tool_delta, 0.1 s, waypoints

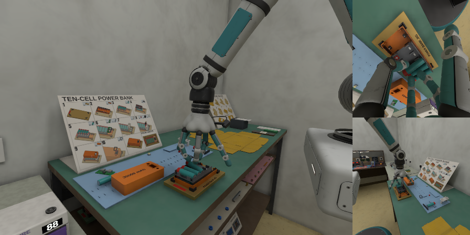R 72 221 543, -5 100 -5, -65 -7 -76, 28, tips 0 -22 147, 100 -32 140, 13 18 147, -13 18 147, -97 -32 141. Base. Camera 305, 1 16 99, 100 -3 0

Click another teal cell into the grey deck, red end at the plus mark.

R502492499507501500501t500500500i509497493m499499499r500500500l491497494 B500499500
